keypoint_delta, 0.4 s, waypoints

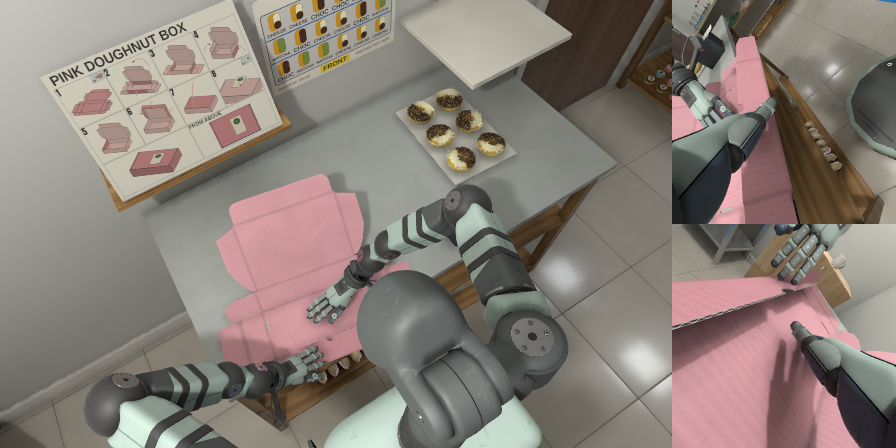R -63 1197 440, 0 100 2, -89 1 -46, 25, tips 47 87 62, 23 120 83, 3 129 85, -14 121 82. L -176 1163 236, -14 98 -11, -74 -18 -65, 24, tips 47 -87 62, 22 -118 84, 3 -129 84, -16 -127 75. Base. Camera 1987, -6 86 50, 100 7 0

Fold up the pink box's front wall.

R501511494503498498529502510i500502498m512477517r500500500 L501489486502499499494498494t501500500i500498498m500501502r492508509 B500500500
